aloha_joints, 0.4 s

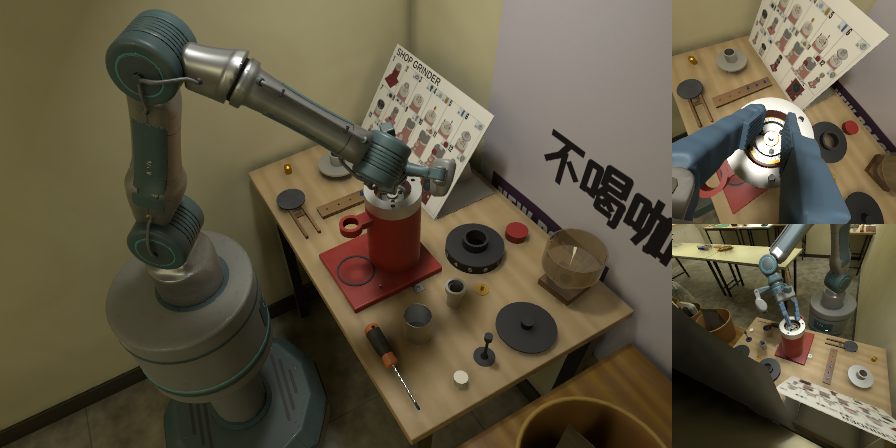R joints 28 12 113 49 63 73, 519 -73 262, 36 57 -74, 80 -59 -7, 24. Torso joints 62. Base. Camera 206 -814 980, 15 67 -73, 94 -32 -10
[0.493, 0.206, 1.971, 0.857, 1.092, 1.272, 0.27, 0.062, 0.000, 0.000, 0.000]

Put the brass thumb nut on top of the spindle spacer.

[0.474, 0.201, 1.951, 0.822, 1.132, 1.279, 0.27, 0.062, 0.000, 0.000, 0.000]
